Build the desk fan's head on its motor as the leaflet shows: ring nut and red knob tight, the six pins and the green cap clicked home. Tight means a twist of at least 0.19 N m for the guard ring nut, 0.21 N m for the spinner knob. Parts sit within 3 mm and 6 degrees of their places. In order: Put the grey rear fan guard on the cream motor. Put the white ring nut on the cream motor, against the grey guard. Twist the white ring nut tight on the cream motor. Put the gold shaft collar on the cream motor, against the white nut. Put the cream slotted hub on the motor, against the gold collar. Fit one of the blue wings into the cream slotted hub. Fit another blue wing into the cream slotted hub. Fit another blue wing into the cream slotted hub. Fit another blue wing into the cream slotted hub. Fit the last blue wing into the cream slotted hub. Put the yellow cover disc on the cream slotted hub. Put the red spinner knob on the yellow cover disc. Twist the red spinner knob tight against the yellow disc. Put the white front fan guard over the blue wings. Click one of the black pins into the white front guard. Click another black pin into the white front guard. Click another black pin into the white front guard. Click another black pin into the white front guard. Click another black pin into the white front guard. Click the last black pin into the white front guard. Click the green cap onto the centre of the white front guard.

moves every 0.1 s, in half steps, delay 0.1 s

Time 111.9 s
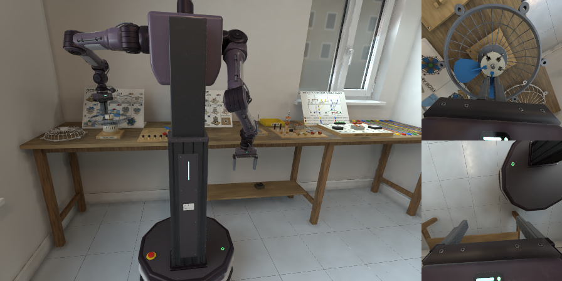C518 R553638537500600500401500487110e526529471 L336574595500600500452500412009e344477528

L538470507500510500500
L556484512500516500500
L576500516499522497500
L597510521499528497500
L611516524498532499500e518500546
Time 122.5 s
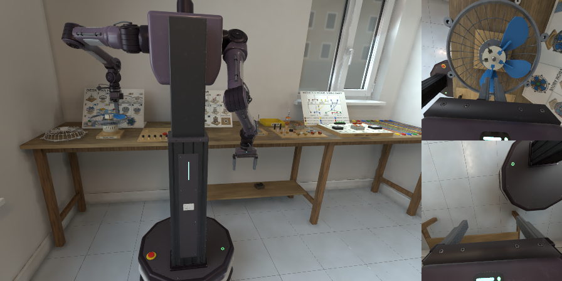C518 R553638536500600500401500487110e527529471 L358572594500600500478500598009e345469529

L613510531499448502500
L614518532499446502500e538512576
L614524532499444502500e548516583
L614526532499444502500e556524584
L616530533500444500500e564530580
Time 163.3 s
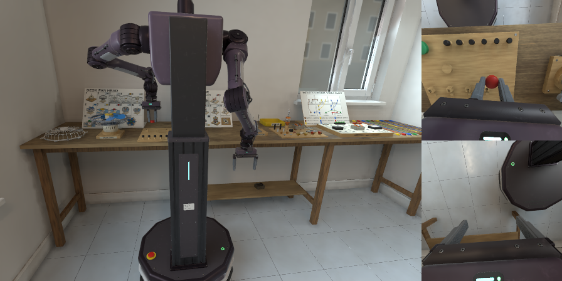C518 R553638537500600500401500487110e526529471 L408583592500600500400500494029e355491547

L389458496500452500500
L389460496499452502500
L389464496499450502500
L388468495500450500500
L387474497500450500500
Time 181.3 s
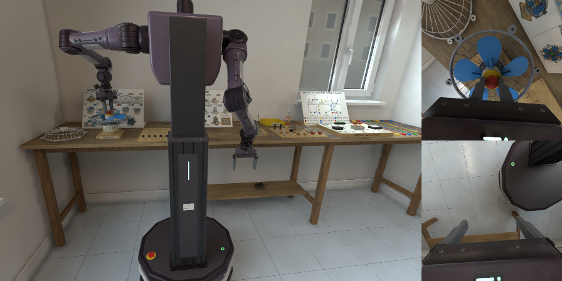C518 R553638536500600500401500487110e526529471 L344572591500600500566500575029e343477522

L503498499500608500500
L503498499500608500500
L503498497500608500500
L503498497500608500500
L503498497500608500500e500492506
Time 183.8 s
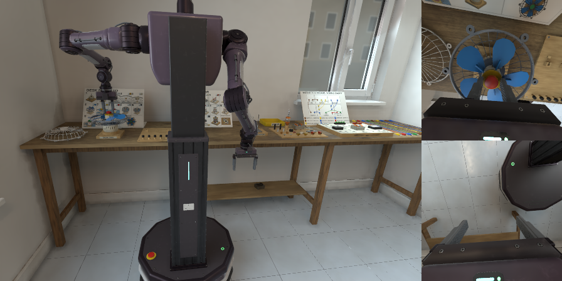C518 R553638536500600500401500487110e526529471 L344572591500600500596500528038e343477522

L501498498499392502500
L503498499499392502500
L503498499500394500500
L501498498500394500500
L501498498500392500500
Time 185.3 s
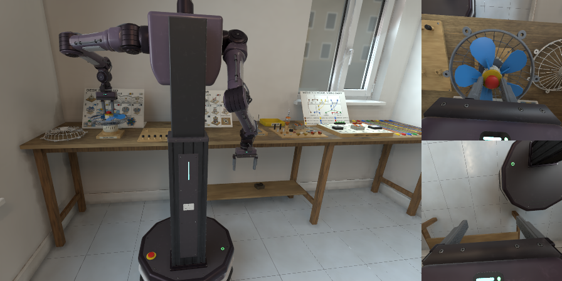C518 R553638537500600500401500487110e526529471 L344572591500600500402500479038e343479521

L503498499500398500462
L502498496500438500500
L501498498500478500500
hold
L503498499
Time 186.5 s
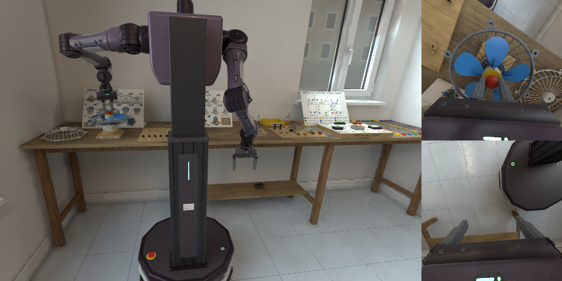C518 R553638536500600500401500487110e527529471 L344572591500600500406500465029e343480522

L503498499500608500500
L503498499500608500500
L503498499500608500500e500490506
L503498499500608500500
L503498499500608500500
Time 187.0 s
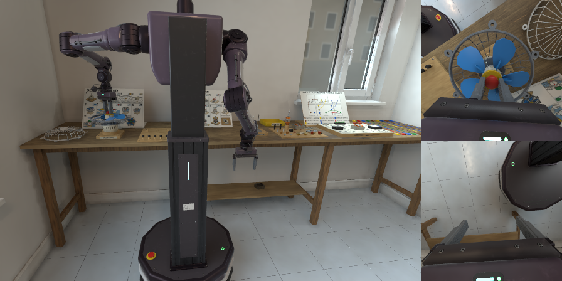C518 R553638537500600500401500487110e527529471 L344572591500600500415500553029e343479522

L503498499500608500500
L503498499500608500500
L503498499500608500500
L503498497500608500500
L503498497500608500500
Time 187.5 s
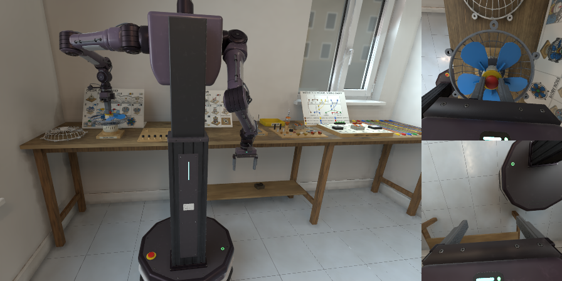C518 R553638536500600500401500487110e526529471 L344572591500600500512500599029e343478522

L503498497500608500500e500492506
L503498497500608500500
L503498497500608500500
L503498497500608500500
L503498497500608500500
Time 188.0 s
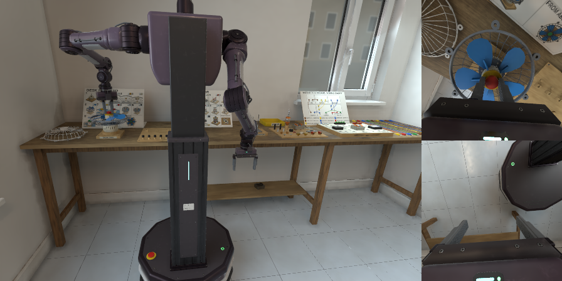C518 R553638536500600500401500487110e526529471 L344572591500600500586500551029e343477522

L503498497500608500500
L503498497500606500500e500494506
L503498497500608500500
L503498497500608500500
L503498497500608500500
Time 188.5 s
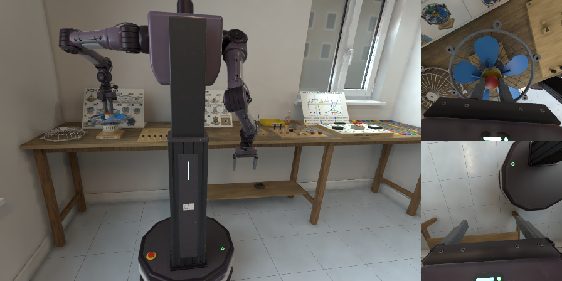C518 R553638537500600500401500487110e526529471 L344572591500600500588500453029e343476523

L503498499500608500500
L503498499500600500515e499490508
L503498499500562500509
L503498499500522500500
hold
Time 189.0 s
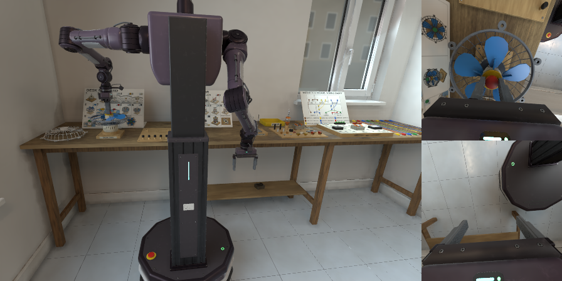C518 R553638537500600500401500487110e526529471 L344572591500600500519500402036e343474523

L501498498500492500500
L501498498500454500500
L502498496500414500500
L503498497500394500500
L503498499500392500500
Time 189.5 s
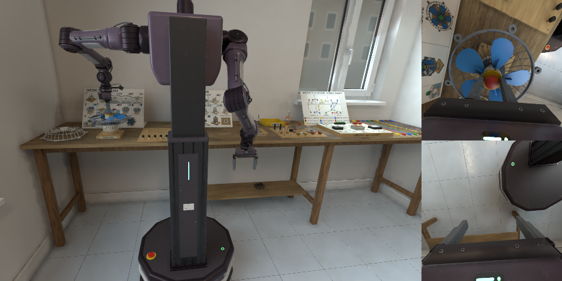C518 R553638536500600500401500487110e526529471 L344572591500600500559500419038e343475523

L501498498499392502500
L501498498500390500500
L503498499500392500500
L503498499500392500500e500500504
L503498499500392500500
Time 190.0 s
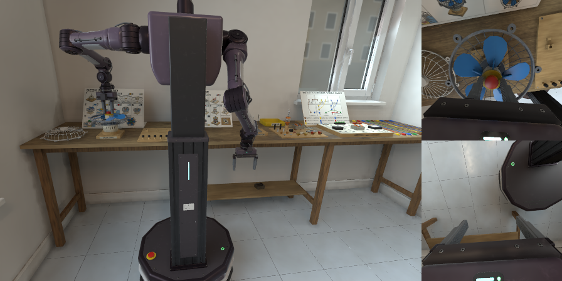C518 R553638536500600500401500487110e526529471 L344572591500600500600500509038e343476523

L503496499500392500500
L502498496500392500500
L501498498500390500500
L501498498500390500500
L503498499499392502500
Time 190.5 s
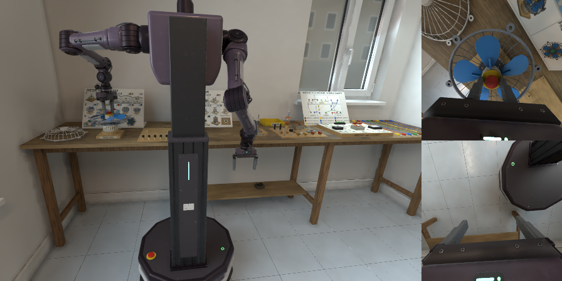C518 R553638537500600500401500487110e527529471 L344572591501600500544500590038e343478522

L503498499499392502500e500498504
L503498499500392500500
L503496499500392500500
L502498496500392500500
L503498499500392500500
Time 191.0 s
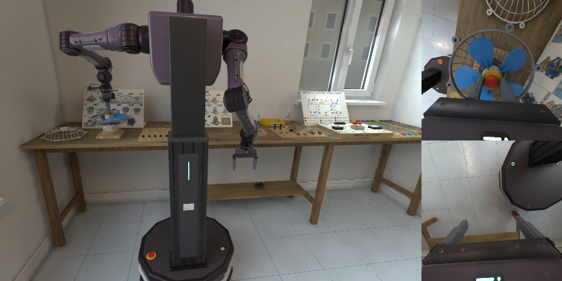C518 R553638537500600500401500487110e526529471 L344572591500600500455500589038e343478522

L503498499500392500500
L503498499500392500500
L501498498500392500500
L501498498500392500500e500498500
L503498499500392500500
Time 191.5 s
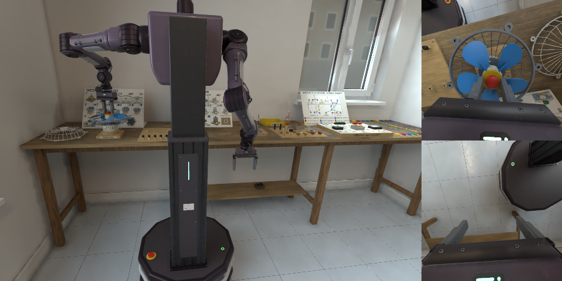C518 R553638536500600500401500487110e526529471 L344572591500600500400500507038e343480522

L503498499500392500500
L503498497500392500500
L503498499500392500500
L503498499500398500462
L501498498500436500500
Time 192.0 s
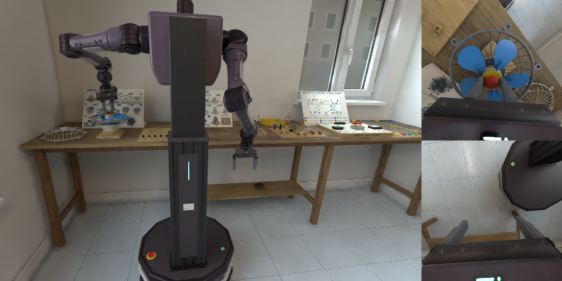C518 R553638536500600500401500487110e526529471 L344572591500600500442500418038e343481521

hold
hold
hold
hold
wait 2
L503498499500548500500
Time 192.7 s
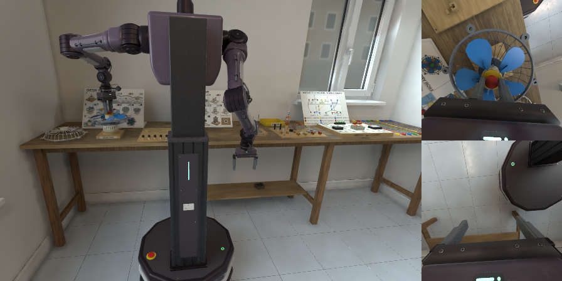C518 R553638536500600500401500487110e526529471 L344572591500600500467500405029e343481521

L503498499500598500500e500490500
L503498499500614500500
L503498497500616500500
L503498497500616500500
L503498497500616500500
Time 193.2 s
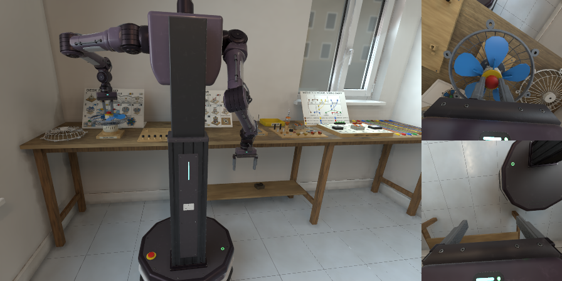C518 R553638536500600500401500487110e526529471 L344572591500600500410500457029e343480522

L503498497500616500500
L503498497500616500500e500492500
L503498499500616500500
L503498499500616500500
L503498499500616500500
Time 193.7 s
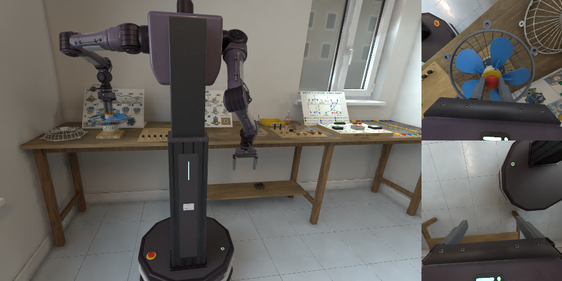C518 R553638536500600500401500487110e526529471 L344572591500600500421500561029e343479522

L503498499500616500500
L503498497500616500500
L503498497500616500500e499490502
L503498499500616500500
L503498499500612500500
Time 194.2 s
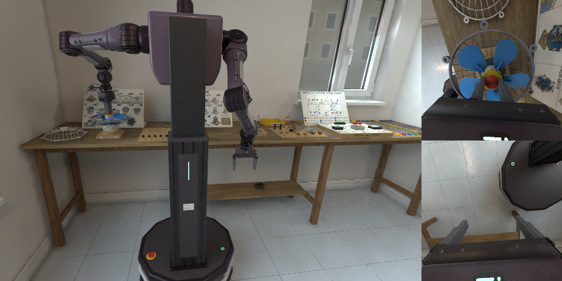C518 R553638537500600500401500487110e526529471 L344572591500600500519500598029e343478522

L503498499500598500500
L503498499500582500500
L503498499500576500500
L503498499500574500500
L503498499500574500500
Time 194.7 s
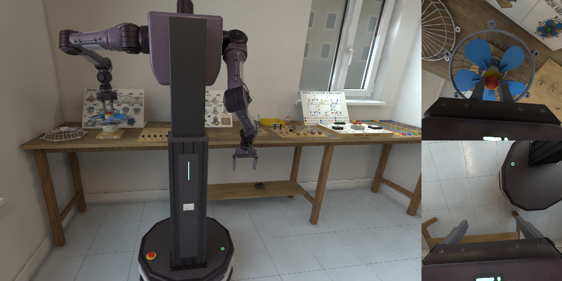C518 R553638536500600500401500487110e526529471 L344572591500600500588500548029e343477522

L503498499500576500500e500492504
L503498499500576500500
L503498499500574500500
L503498499500574500500
L503498499500576500500
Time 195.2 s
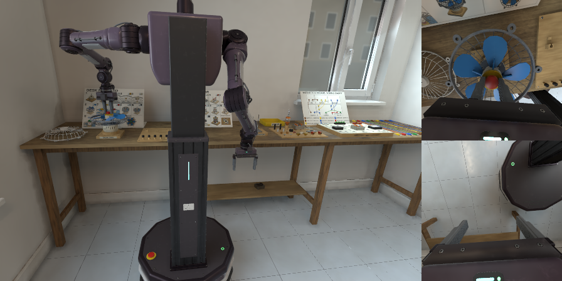C518 R553638536500600500401500487110e526529471 L344572591500600500598500481029e343476523

L503498497500576500500
L503498497500576500500
L503498497500576500500
L503498497500576500500
L503498499500576500500e500490504
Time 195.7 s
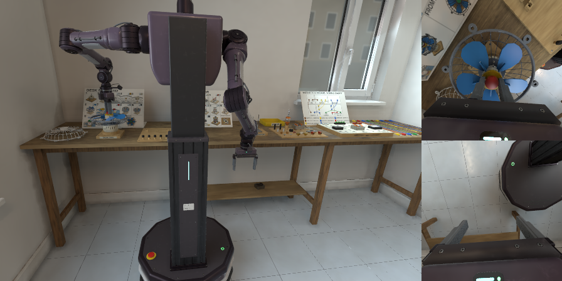C518 R553638537500600500401500487110e526529471 L344572591500600500557500418030e343475523

L503498499500570500500
L503498499500544500500
hold
L501498498500506500500
hold
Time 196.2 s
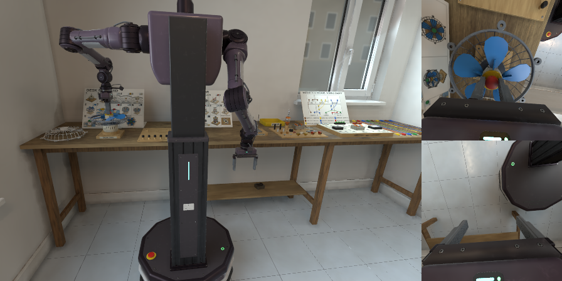C518 R553638537500600500401500487110e527529471 L344572591500600500522500402029e343474523

hold
hold
hold
L501498498500502500515
L501498498500502500509
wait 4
